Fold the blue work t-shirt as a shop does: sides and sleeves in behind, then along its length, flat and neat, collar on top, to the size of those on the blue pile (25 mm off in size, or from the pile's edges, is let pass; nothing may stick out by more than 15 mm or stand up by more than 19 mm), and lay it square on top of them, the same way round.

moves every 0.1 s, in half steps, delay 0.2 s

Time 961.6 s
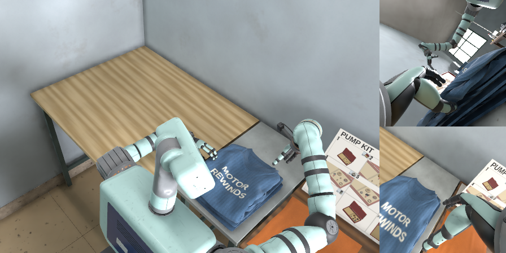C544 R593733449451586489567546559080t513489603i518589604m503589606e601714371 L532775485562564455449577538050t513492605i518430605m503429605e439765469

L486488511e506500501
L493490505
hold
hold
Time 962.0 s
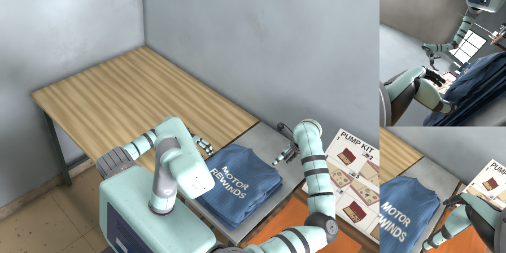C544 R593733449451586489567546559080t513489603i518589604m503589606e601714371 L528773489562564455449577538050t513492605i518430605m503429605e439764470

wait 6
L499494497499500502500
L498492499501498503500t500502500i500498500m500499500
L498490499503496504500
L498486499503494504500t500503500i500497500m500497500
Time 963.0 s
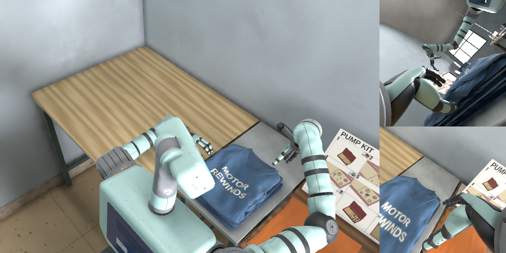C544 R593733449451586489567546559080t513489603i518589604m503589606e601714371 L528772490561565455448576538050t513492605i518430605m503429605e439764470

L499480502503492504500t500503500i500497500
L498476504504492506500t500503500i500497500m500497500
L498474504505490509500t500503500i500497500m500497500
L498470504506486510500t500503500i500497500m500497500
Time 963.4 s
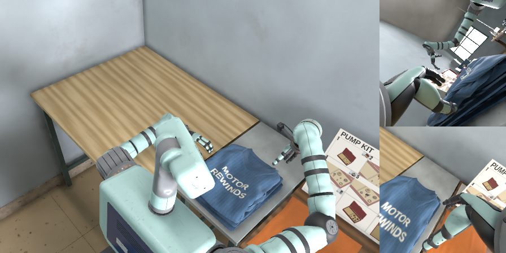C544 R593733449451586489567546559080t513489603i518589604m503589606e601714371 L528770491562567458444574537054t513494605i518427606m503427605e437763470

L498468504506486510500t500504500i500497500m500497500
L497468505505484512500i500497500m500497500
L502468505505482513500t500504500i500497500m500497500
L505470504505482516500t500503500i500497500m500496500
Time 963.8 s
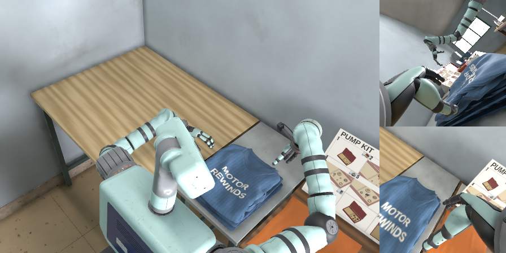C544 R593733449451586489567546559080t513489603i518589604m503589606e601714371 L527764493559574468434567534062t512498605i518423606m503423605e431759472

L505472507502482519500t500503500i500497500
L507472508499480520500t500503500i500497500m500496500
L508472506498480521500t500503500i500497500
L511472505497480523500t500503500i500497500m500497500
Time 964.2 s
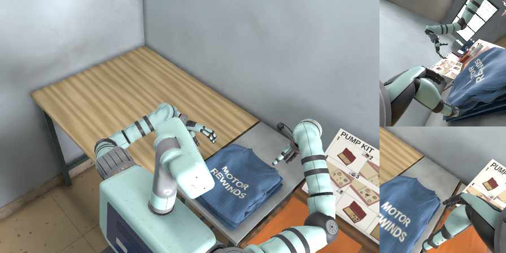C544 R593733449451586489567546559080t513489603i518589604m503589606e601714371 L528759495553581477423558526069t512502605i518420606m503420605e428754475

L513474506499478524500t500503500i500497500m500497500
L513474506499476524500t500503500i500497500m500497500
L513474506498476526500m500497500
L513476506498476526500t501503499i500498499m500496500
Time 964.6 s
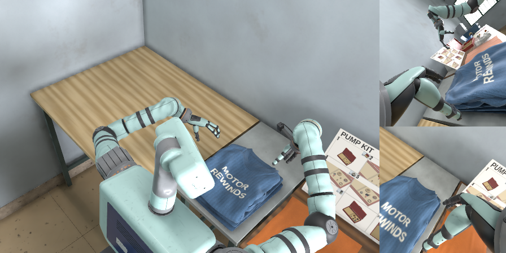C544 R593733449451586489567546559080t513489603i518589604m503589606e601714371 L530753497539591485409541509078t512506605i518415605m503416606e427739484

L513476506498476526500i500497499
L513474506498476526500
L512474504495474524500t500502500i500496499m500498500
L512476504489474522500
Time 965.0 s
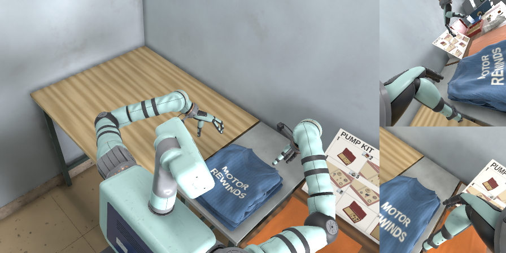C544 R593733449451586489567546559080t513489603i518589604m503589606e601714371 L533749499522597489403521491080t513509604i518414605m503412606e432727490

L511476505487474518500
L511476505485474517500
L509476504483476516500
L511478505483476516500
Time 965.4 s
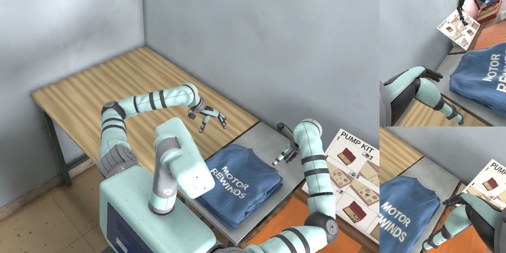C544 R593733449451586489567546559080t513489603i518589604m503589606e601714371 L535745501510598484404506473080t513511603i518411604m503410606e437721492

L510480503483476516500
L510480503484476514500
L510480503487478514500
L508482502487478514500
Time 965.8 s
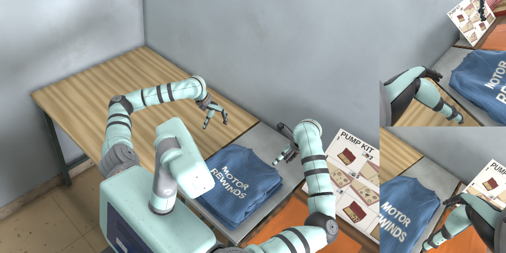C544 R593733449451586489567545559080t513489603i518589604m503589606e601714371 L537741502502596472411489456080t513510603i518411604m503410606e444714494

L506484501487480514500
L506484501488482512500
L506486501490482511500
L506486501490484511500
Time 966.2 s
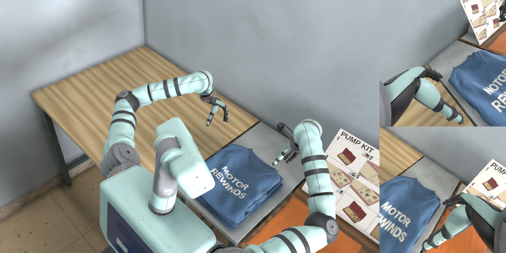C544 R593733449451586489567545559080t513489603i518589604m503589606e601714371 L539737503497592460423472443080t513510603i518411604m503410606e451709495

L504486500491486509500
L505488498491488509500
L504490497494490508500
L503492499495490506500
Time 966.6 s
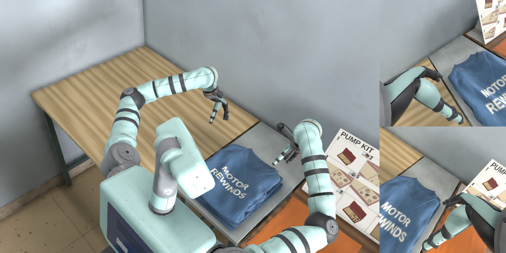C544 R593733449451586489567545559080t513489603i518589604m503589606e601714371 L540735504495588453432463437080t513510603i518411604m503410606e455706495

L501492498496492505500
L501494498496494503500
L501496498497496501500
L499496497499498502500
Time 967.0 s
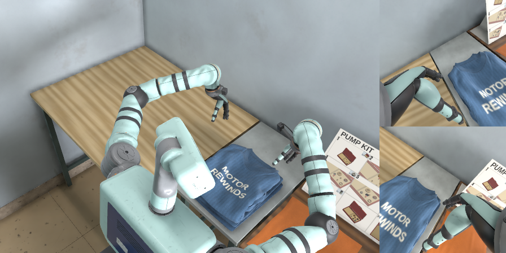C544 R593733449451586489567546559080t513489603i518589604m503589606e601714371 L541734504494585448439456434080t513510603i518411604m503410606e458704495

hold
hold
hold
hold
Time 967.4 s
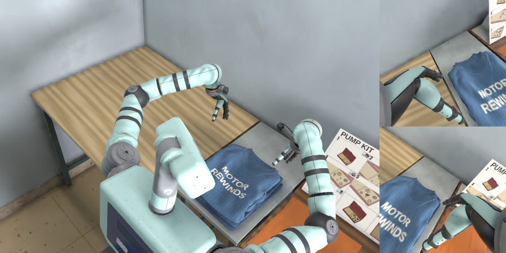C544 R593733449451586489567546559080t513489603i518589604m503589606e601714371 L541733504494585447441454434080t513510603i518411604m503410606e458704495

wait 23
R497498496 L500498496
R495502496501500498500 L499500493503500499500
R494506495501498494500 L498506490505502498500
R490510493502498492500 L498510486508504497500
R488514492504498491500 L499514484510504498500
R487518491504496488500 L498518481513504497500
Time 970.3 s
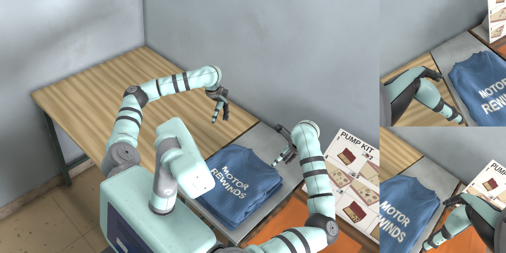C544 R592735449454588489567543560080t513489603i518589604m503589606e601715370 L541735503494586450440457433080t513510603i518411604m503410606e457704495

R484524492504496487500e496530498 L498522477515504496500
R482528491504496487500 L496526476517506497500
R482530491503494484500 L496530476517508497500
R480534490504494482500 L497534474518508495500
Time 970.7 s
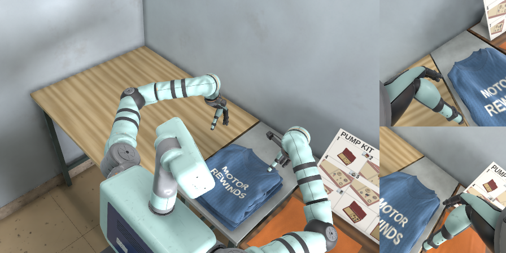C544 R589740448462592491570535563080t513489603i518589604m503589606e601719368 L540740499495591459437465431080t513510603i518411604m503410606e455706495

R478536489506494483500 L498536472520506496500
R480536490506494483500 L497538474520506496500
R480540490504494482500 L497538474520508496500
R479540492504496482500 L495538473520506496500
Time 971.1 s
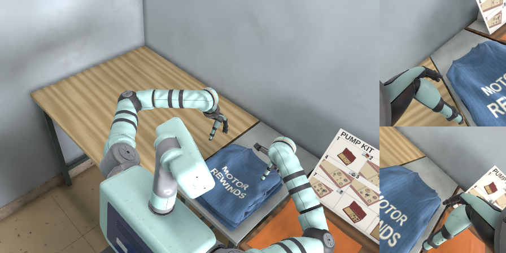C544 R585749446476597493570523567080t513489603i518589604m503589606e601726366 L540749494495596473432477430080t513510603i518411604m503410606e452710495

R481538493506496483500e488538496 L497538474518504495500
R481536493505496485500e487540494 L498536477516504495500
R483532494504496487500 L496532480515504496500
R487528496504498488500 L497528483514504498500
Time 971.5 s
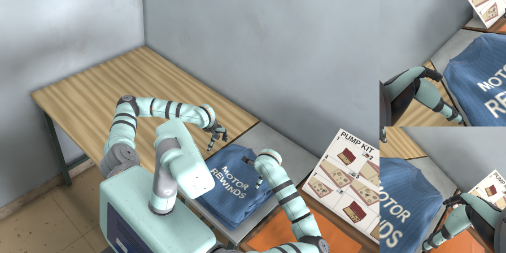C544 R581759445491600497570509571080t513489603i518589604m503589606e599735364 L540759489498599489428491431080t513510603i518411604m503410606e450717495

R489526495504498491500 L498524486512502499500
R491520496504498493500 L499520488510502498500
R493512496501498494500 L498512490
R495506496 L499504493503500499500
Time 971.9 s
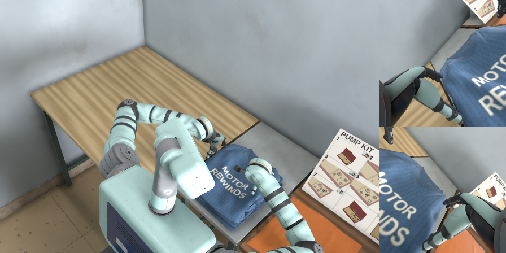C544 R579765444498600499569502572080t513489603i518589604m503589606e597739363 L539765487499600498427498432080t513510603i518411604m503410606e450720494

R497502496501500498500 L500502496
R499498497
L499496497
hold
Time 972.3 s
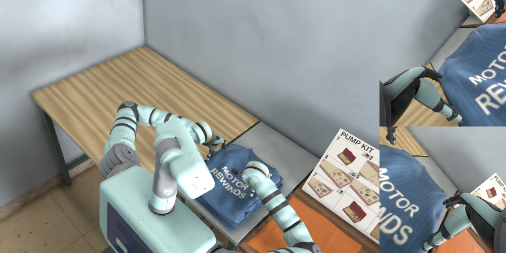C544 R578767444500600500569500572080t513489603i518589604m503589606e597741363 L539767486500600500426500432080t513510603i518411604m503410606e451722494

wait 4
R499500497 L499500497
R499504497 L499504497
R499510497 L499510497
R499514497 L499516497
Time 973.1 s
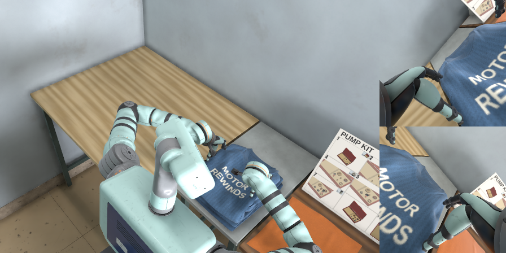C544 R578767444500600500569500572080t513489603i518589604m503589606e597741363 L539767486500600500426500432080t513510603i518411604m503410606e451722494

R499518497 L499520497
R498522499 L498522499
R499524497 L498524499
R499522497 L499522497
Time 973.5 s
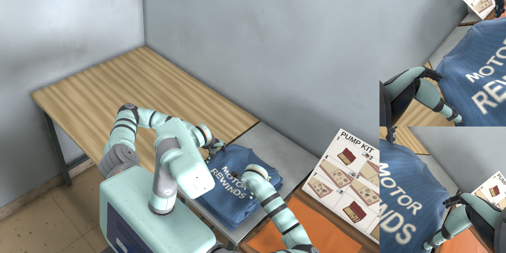C544 R578772444500600500569500572080t513489603i518589604m503589606e596743362 L539772486500600500426500432080t513510603i518411604m503410606e450725493

R501520498 L499520497
R499518497 L499518497
R499510497 L499510497
R498506499 L499506497
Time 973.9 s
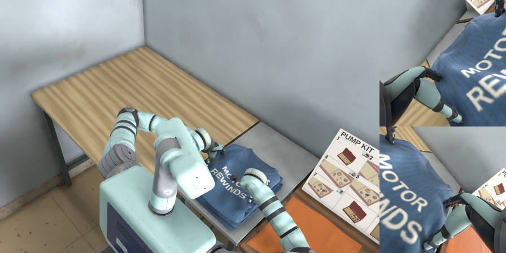C544 R578778444500600500569500572080t513489603i518589604m503589606e595746361 L539778486500600500426500432080t513510603i518411604m503410606e450729492

hold
R501500498t500501500 L500500500502502501500m500501500
hold
L499498497500500500500m500501499
